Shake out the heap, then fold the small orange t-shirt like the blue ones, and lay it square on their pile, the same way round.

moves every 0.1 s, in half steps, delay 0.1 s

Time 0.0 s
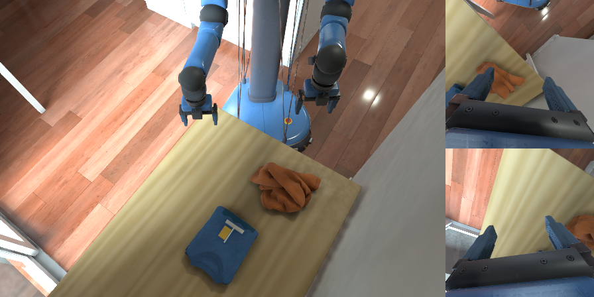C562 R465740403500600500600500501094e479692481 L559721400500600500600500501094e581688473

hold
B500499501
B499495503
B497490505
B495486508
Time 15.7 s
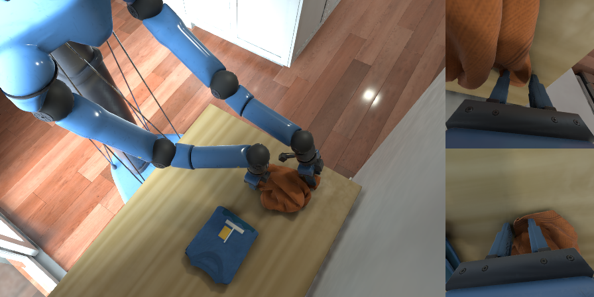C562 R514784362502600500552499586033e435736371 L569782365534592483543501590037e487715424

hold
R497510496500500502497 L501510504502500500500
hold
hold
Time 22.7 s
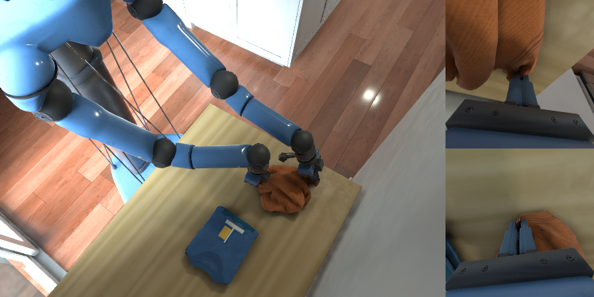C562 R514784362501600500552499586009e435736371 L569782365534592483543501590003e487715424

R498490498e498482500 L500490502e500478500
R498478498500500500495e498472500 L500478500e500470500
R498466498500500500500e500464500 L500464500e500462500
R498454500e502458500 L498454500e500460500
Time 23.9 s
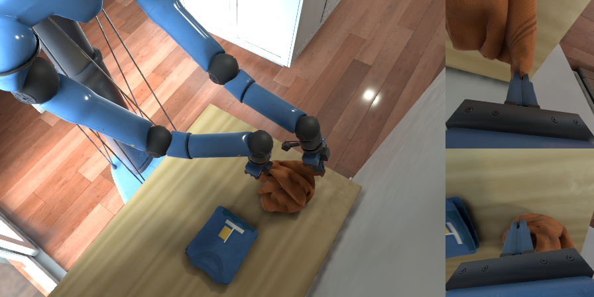C562 R513762361500600500552500586003e435714371 L569760365534593483543500590003e487694424

R500460500e500460500 L498460500e500460500
R500460500e500460500 L498460500e500460500
R498458500e500460500 L500458500e500458500
R498458500e500460500 L500458500e500458500
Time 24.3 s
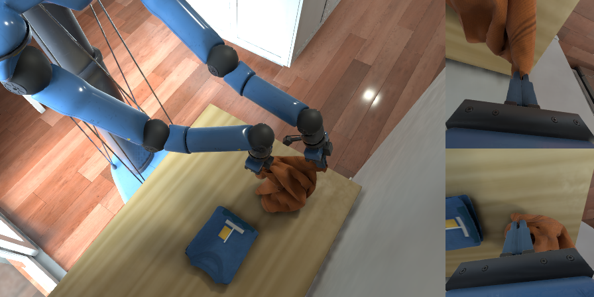C562 R514752362500600500552500586003e435705371 L569751365534593483543500590003e487685424

R500460500e500460500 L500460500e500458500
R500460500e500460500 L498460500e500460500
R500460500e500460500 L500458500e500460500
R500460500e500460500 L500460500e500460500
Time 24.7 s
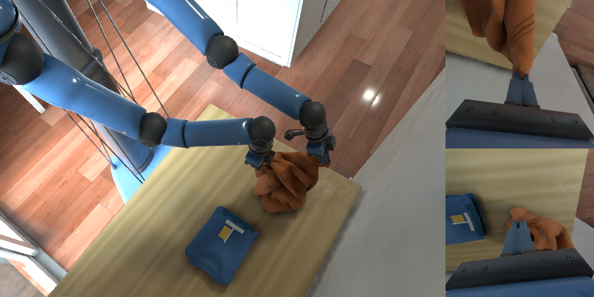C562 R513743362500600500552500586003e435696371 L569742365534593484543500590003e487676424

R500462500e500460500 L500462500e500460500
R498460500e500460500 L498460500e500460500
R498458500e500460500 L498456500e500460500
R500458500e500460500 L498458500e500458500
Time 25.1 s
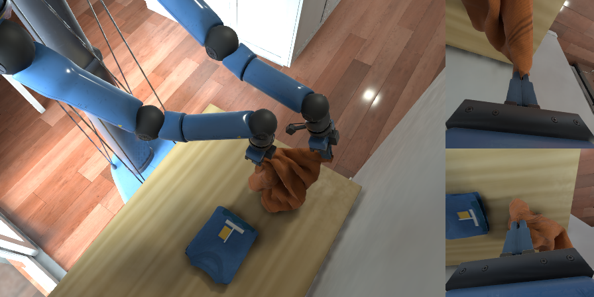C562 R513734362500600500552500586003e435687371 L569733365534593483543500590003e487667424

R500458500e500460500 L500460500e500458500
R500462500e500460500 L500462500e500458500
R500470500e498460500 L500468502e502456500
R498478500e498470500 L500478500e502464498
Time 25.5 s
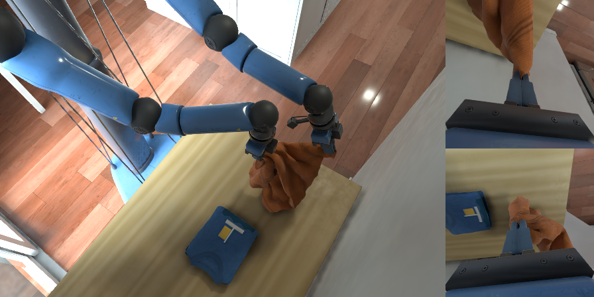C562 R514725361500600500552500586003e435675371 L569723365534593483543500590003e487655424

R498488500e498486500 L500488500e502482498
Le500498500
hold
hold
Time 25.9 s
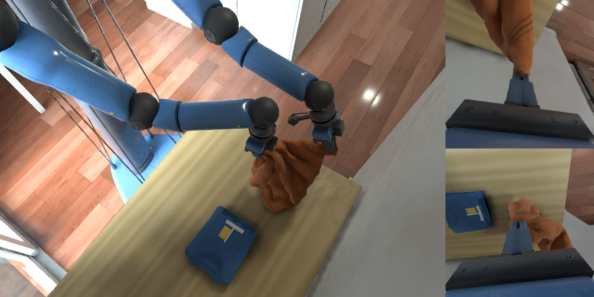C562 R513723361500600500552500586003e434674371 L569721365534593483543500590003e487653424

hold
hold
hold
hold
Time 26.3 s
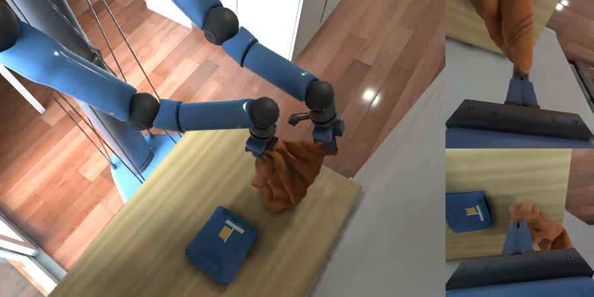C562 R513723361500600500552500586003e435674371 L569721365534593484543500590003e487653424

hold
hold
hold
R500486500499508496500 L497490509496494501500
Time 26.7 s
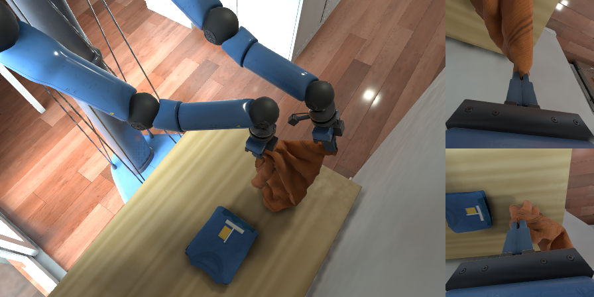C562 R513723361500600500552500586003e435674371 L569721365534593484543500590003e487653424

R502474498499514492500 L493480517492488501500
R501468496500518490500 L489476522490482504500
R501464494500522490500 L490472526488480504500
R501460492500524488500 L490470528486478504500
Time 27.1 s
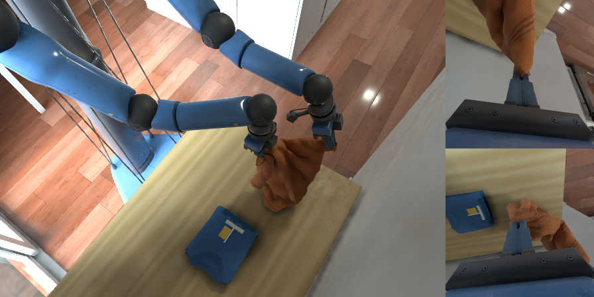C562 R514718361505600500559497580003e433675371 L568718368534592482535506594003e484660428

R503456491500526486500 L489468530485474504500
R503452491502528486500 L489464534485472504500
R503450491501530484500 L487462536483470505500
R502446490500532484500 L485460537481470507500
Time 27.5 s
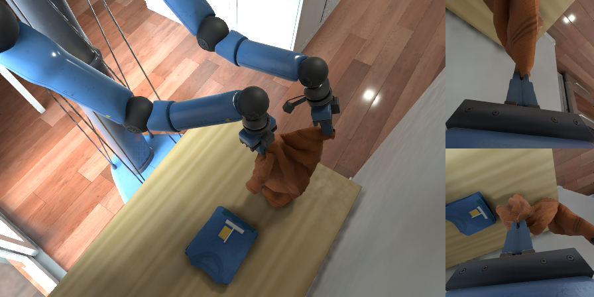C562 R515708359515599499574489567003e431677370 L565711375536591478516517597003e480669434

R502444490500534484500 L486458539481468507500
R504442489501534482500 L486458539483468505500
R504442487501534482500 L486458539483468505500
R502442486499534482500 L488458540481466507500
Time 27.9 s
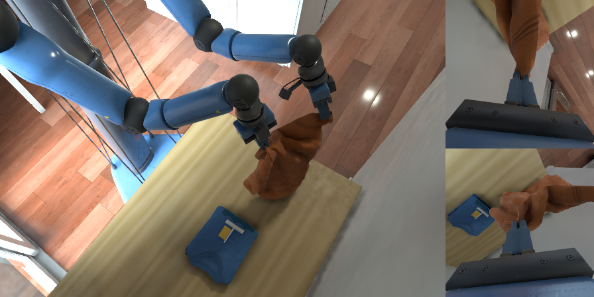C562 R515696357528596494586478546003e429678370 L562701383538589474492532595003e476675440

R502442488499534482500 L488456538481466507500
R502444488499532482500 L486458539481468505500
R502446488499532482500 L486460539483470505500
R502446490501532484500 L487462536483470505500
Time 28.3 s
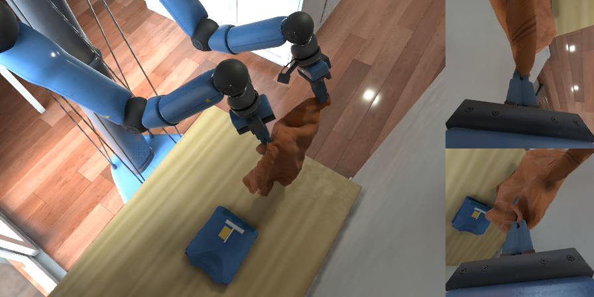C562 R516684353538591485591466523003e430678371 L559692392541586471467544584003e474679445

R502448490501530484500 L489462536483472505500
R502452490500528486500 L491466532485474504500
R500458490498524488500 L492468530486476504500
R500462490500522488500 L492472528488478504500
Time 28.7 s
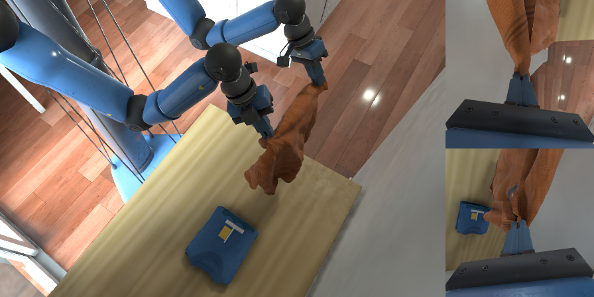C562 R517672351545586476589455502003e432676372 L556684400545584469449553568003e472681448

R501466492500520488500 L492476524488480504500
R499472492499516492500 L495480519490484504500
R499478494499512494500 L496484515494488503500
R499488496499508496500 L497490509
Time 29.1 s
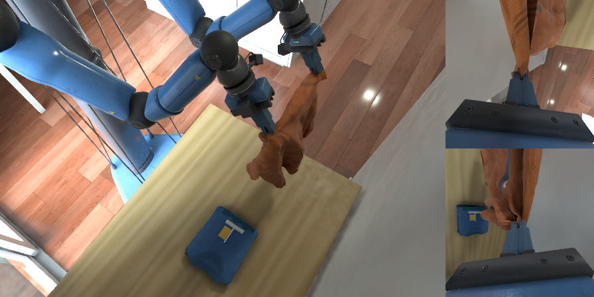C562 R517665349548583470584447489003e434674373 L555678405547582468439557555003e472682450

hold
hold
hold
hold
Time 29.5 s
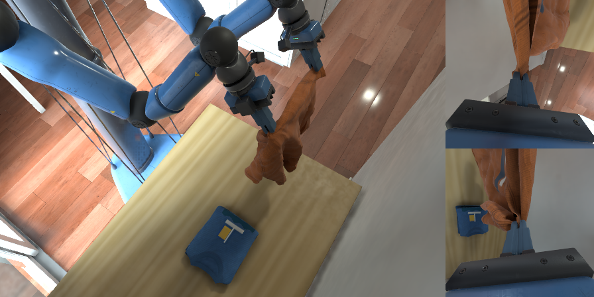C562 R517663349548582468583446486003e434674373 L554677406548582468437557552003e472682450

hold
hold
hold
hold
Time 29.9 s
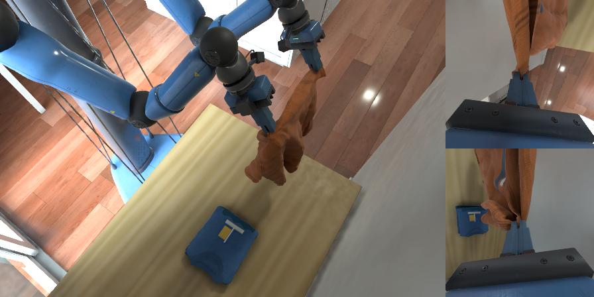C562 R517663349548582468583446486003e434674373 L554677406548582468437557552003e472682450

hold
hold
hold
hold
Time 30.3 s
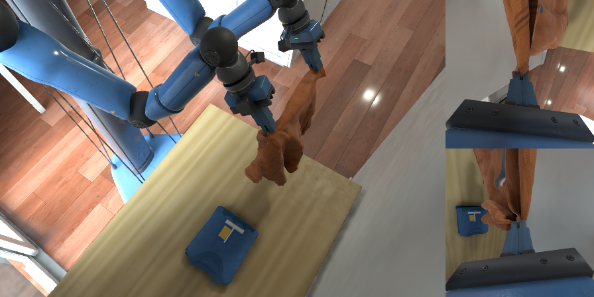C562 R517663349548582468583446486003e434674373 L554677406548582468437557553003e472682450

hold
hold
hold
hold
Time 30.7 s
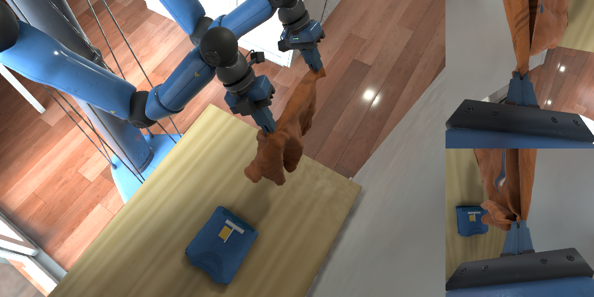C562 R517663349548582468583446486003e434674373 L554677406548582468437557552003e472682450

hold
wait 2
R476446518481494485500 L476448516487498480500
R459402535465486473500 L453404526476498463500
R464428530469484485500 L459426523484500472500
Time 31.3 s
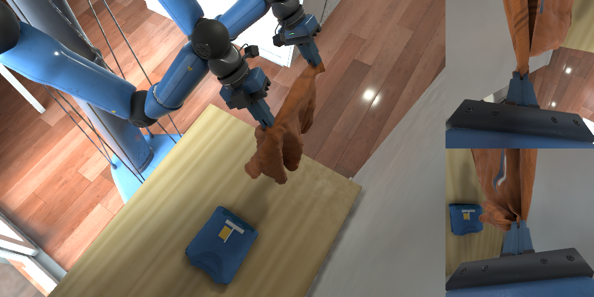C562 R515656351556575464579439494003e433675375 L551670407556575464442566548003e470683452

R487482510480486503500 L487482508495500493500
R529554477497488519500 L531554479508500511500
R566612453509488529500 L568610455516500524500
R580636443513490534500 L580634445521500529500
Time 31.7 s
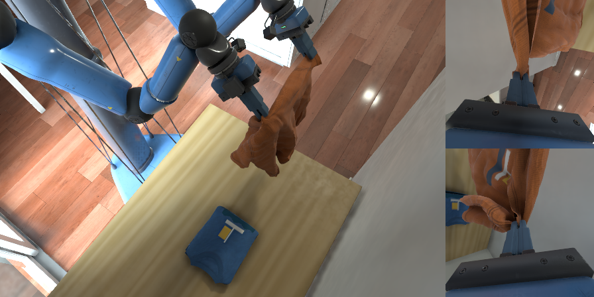C562 R514657352556574462581443509003e432676377 L551672407557574463443567547003e467685453

R564612454509488529500 L564610456518500524500
R527554478500484516500 L527552482
R485482508490484502500 L485482510497500496500
R447412537480488487500 L447412537487500482500
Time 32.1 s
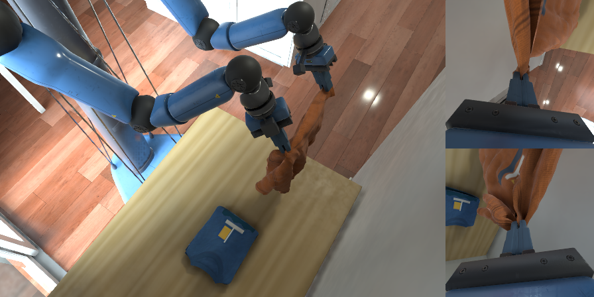C562 R527677343545584470589458516003e435674370 L563691399546584470435554553003e473681449

R425374552472490478500 L425372550482500473500
R425370552472490478500 L425370550481500471500
R454416531478488489500 L454416531489500481500
R491478505484488502500
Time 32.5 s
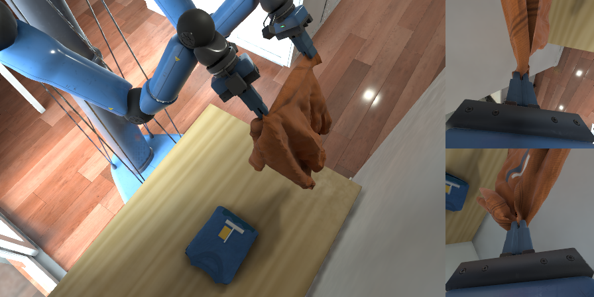C562 R511651354561569460579449533003e431677377 L547665409561569460448572545003e467686453

R533548477495488517500 L533546479505500509500
R562604456507488529500 L562602458514500522500
R571628448513490532500 L573626450518500527500
R562614456513492528500 L562614458518498526500
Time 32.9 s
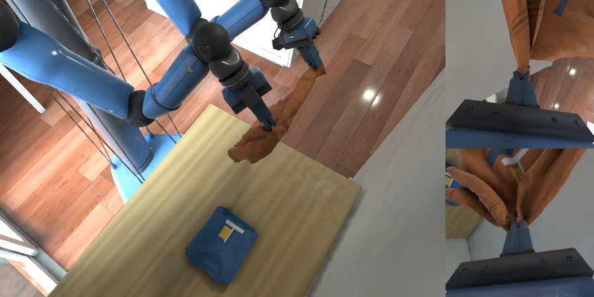C562 R519664349552577465583462541003e432676375 L556678404553577465440563550003e468685452

R531562477506496515500 L531562479510498513500
R496500501500498500500 L496498503500500500500
R458430529490500485500 L460428529490500485500
R432382547482500476500 L432382547482500474500
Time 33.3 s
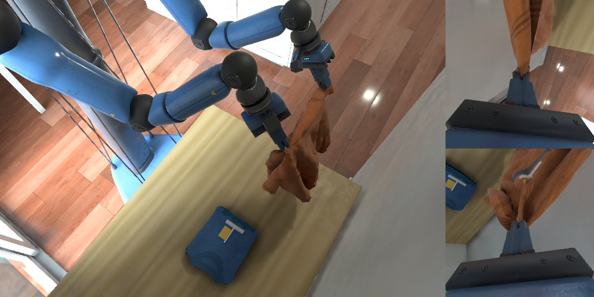C562 R524673345547582468585467542003e434674371 L561687400548582469436557552003e473681449

R423366552480500473500 L423366552481500471500
R443402537484500478500 L443402539486500478500
R480462513 L478460514
R520528487505502509500 L518528487505500507500
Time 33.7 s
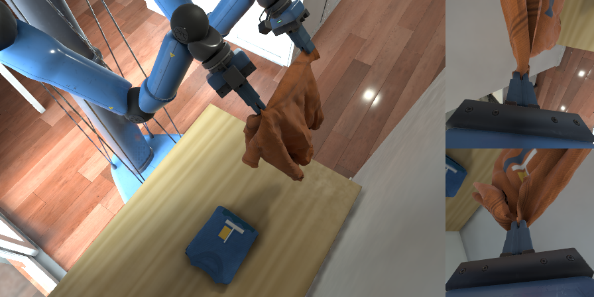C562 R510650355561568460577458547003e431677378 L546663410561568460448573545003e466686454

R549584466516502524500 L549586466516500524500
R543584467516500522500 L546584469516500524500
R520540485 L520538487
R500504500502500502500
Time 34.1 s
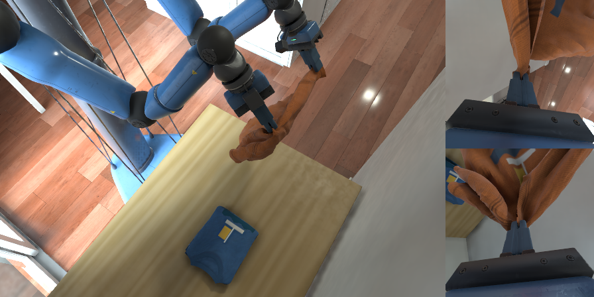C562 R518664349551579466583465543003e433676374 L555678404551579467439561551003e470684451

L491492507
hold
hold
hold
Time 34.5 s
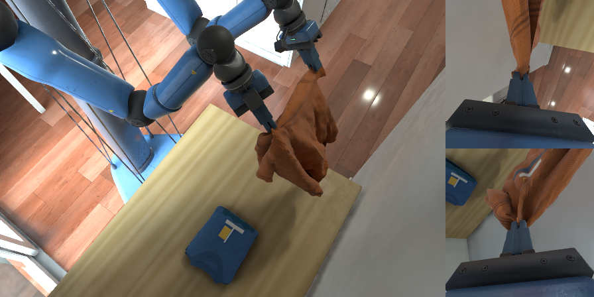C562 R517663350551579466583465543003e433675374 L553676405552579466440562551003e470683451

hold
hold
R502500498 L502500500500498500500
R502498498 L502500500
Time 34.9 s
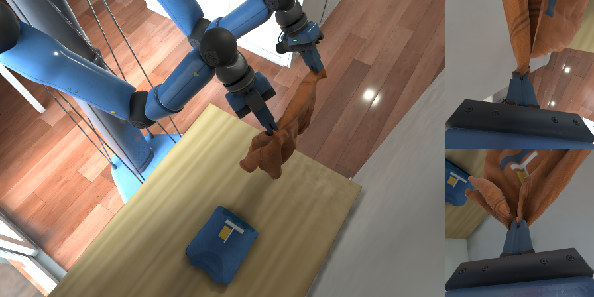C562 R518664349551579466583465543003e433675374 L555677405552579467439561550003e470683451

hold
L500500500
hold
hold
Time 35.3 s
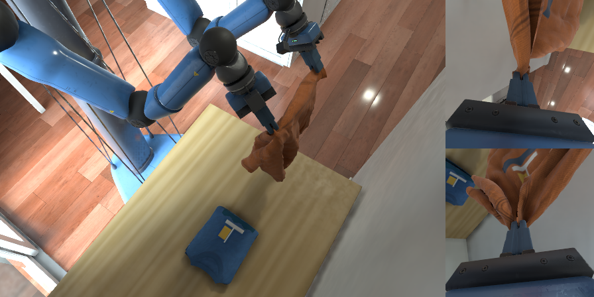C562 R518663349551579466583465543003e433675374 L555677405552579467439561550003e470683451

hold
hold
hold
hold
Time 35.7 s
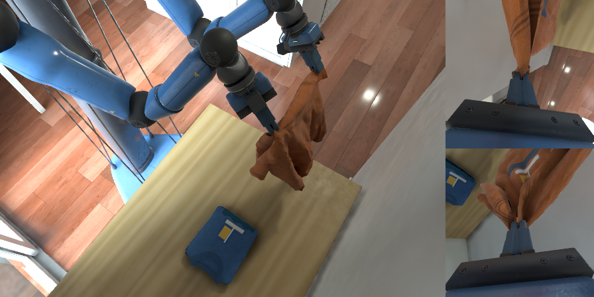C562 R518663349551579466583465543003e433675374 L555677404552579467439561550003e470683451

hold
hold
hold
hold
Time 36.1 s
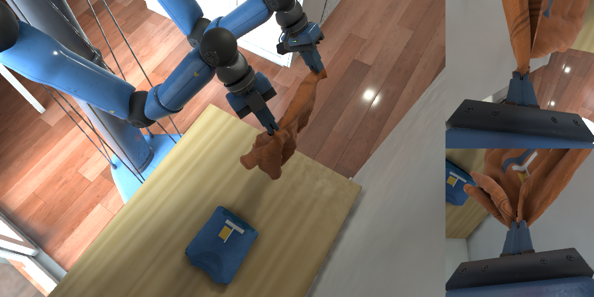C562 R518663349551579466583465543003e433675374 L555677404552579467439561550003e470683451

hold
hold
hold
hold
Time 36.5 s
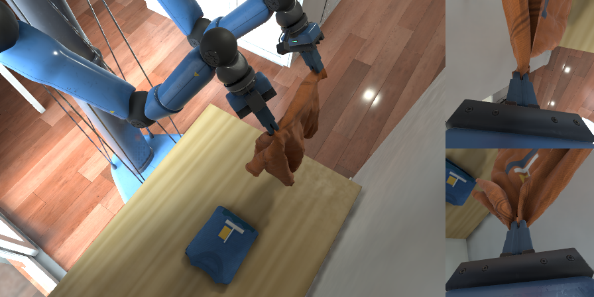C562 R518663349551579466583465543003e433675374 L555677404552579467439561550003e470683451

hold
hold
hold
hold
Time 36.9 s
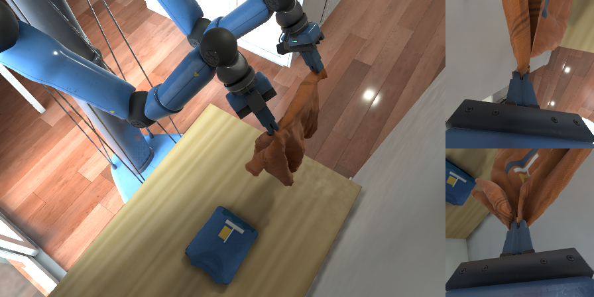C562 R518663349551579466583465543003e433675374 L555677404552579467439561550003e470683451

hold
hold
hold
hold
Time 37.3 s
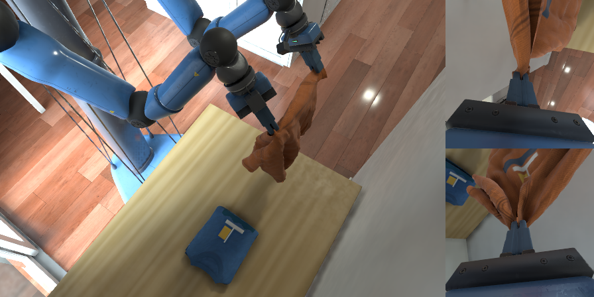C562 R518663349551579466583465543003e433675374 L555677404552579467439561550003e470683451

hold
hold
hold
hold
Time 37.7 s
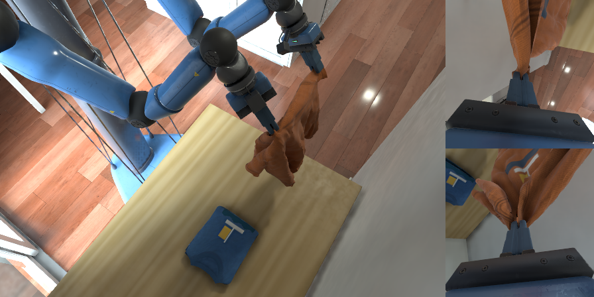C562 R518663349551579466583465543003e433675374 L555677404552579467439561550003e470683451

hold
hold
hold
hold
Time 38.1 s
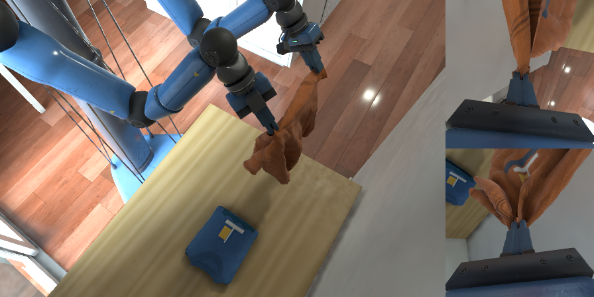C562 R518663349551579466583465543003e433675374 L555677404552579467439561550003e470683451

hold
hold
hold
hold
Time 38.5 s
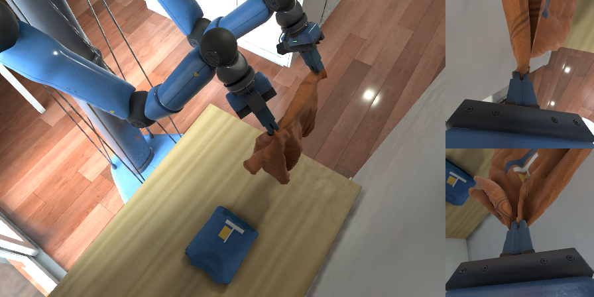C562 R518663349551579466583465543003e433675374 L555677404552579467439561550003e470683451

hold
hold
hold
R515508490 L515508492
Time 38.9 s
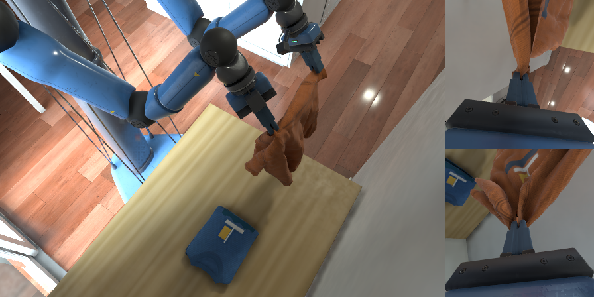C562 R518663349551579466583465543003e433675374 L555677404552579467439561550003e470683451

R531518481500502498500 L533518481
R544526471501502496500 L546524473498500498500
R553530465501502496500 L556528467
R559532462499504496500 L559532464498500498500
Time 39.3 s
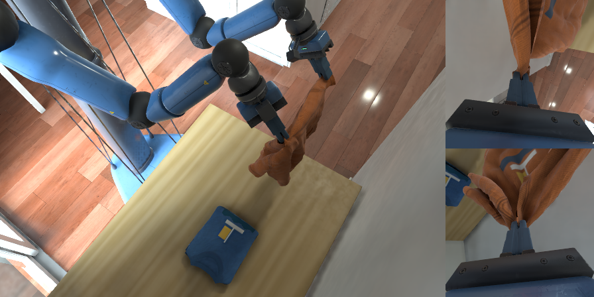C562 R526668344552578466583463542003e434674372 L563682400552578466439562550003e473681450

R561532462499504496500 L561532464497500496500
R557532465501504494500 L558532467
R550530470501504494500 L552530470
R540526473501504496500 L541526475500500498500
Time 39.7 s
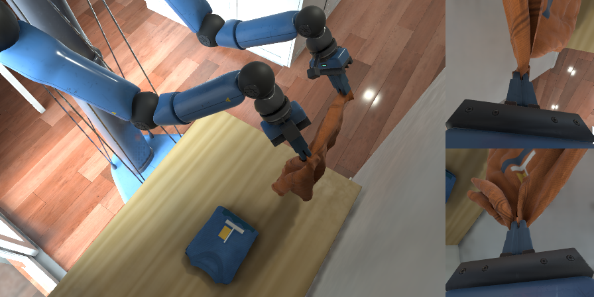C562 R539676337553577465583461539003e438669369 L576689392553577465440563549003e479676446

R529524479502504498500 L529524481
R513526490502504498500 L513526490
R496530499504504497500 L496530499
R479540505504504497500 L479540507
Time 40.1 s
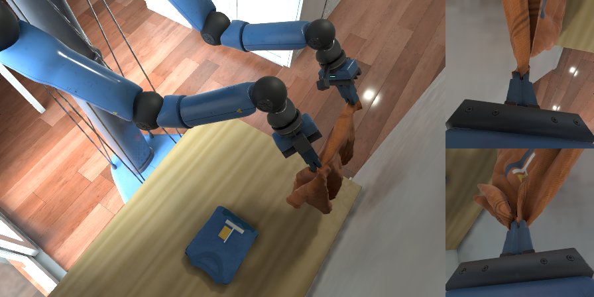C562 R545682333553577465584459536003e441667367 L582696389553577465441563549003e482672444

R467546511504504497500 L468546513500500500500
R458552517504506499500 L458552517500500502500
R452552520504506501500 L452554520
R448552520504504501500 L451554522502500502500
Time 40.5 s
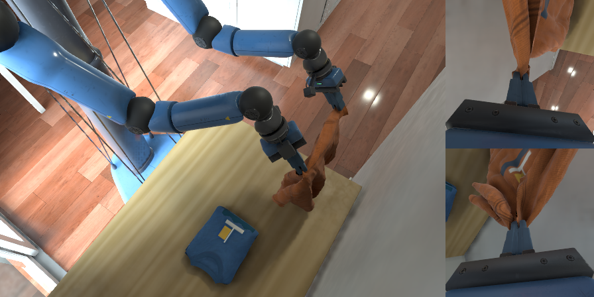C562 R537693336553578465585457532003e434674368 L574707391553578465440563550003e475679447

R447550520504504501500 L449550522503500504500
R445546521504504501500 L445544521503500504500
R441542521504504501500 L443542521503500504500
R436542520504504501500 L439542522503500504500
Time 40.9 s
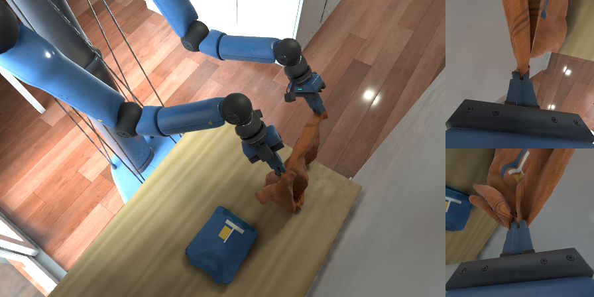C562 R525704340551579467586457528003e422683371 L562718396551579466439561551003e464687452

R432542521505504503500 L434544520503500504500
R428542521505504503500 L430544521503498506500
R426544522505504503500 L428544521503498506500
R426544522505504505500 L430544521505500505500
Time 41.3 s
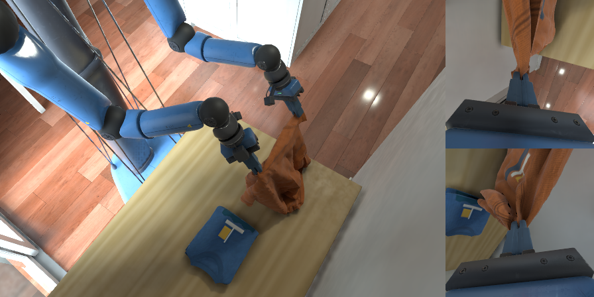C562 R510714345549581468587457524003e408691374 L547727400548582468437558552003e452693458

R426544522505504505500 L430544521505500505500
R430542521507506503500 L432542521503500506500
R432542521507506503500 L436542520503500506500
R435542522507506505500 L438542520505500505500
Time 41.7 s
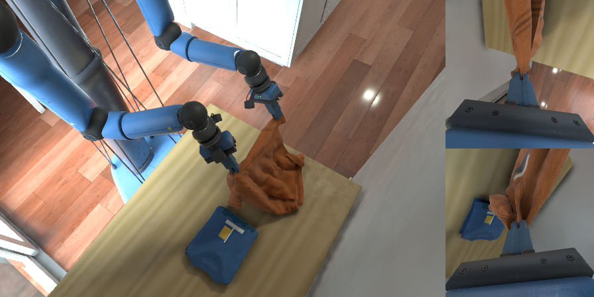C562 R492725350545584471589459518003e389696377 L530738405544585470434553553003e437697466

R435544522507506505500 L439544522505500505500
R435544522507508503500 L439544522503500506500
R437542522507508503500 L440540519503500506500
R446534519507508503500 L452534518503500506500
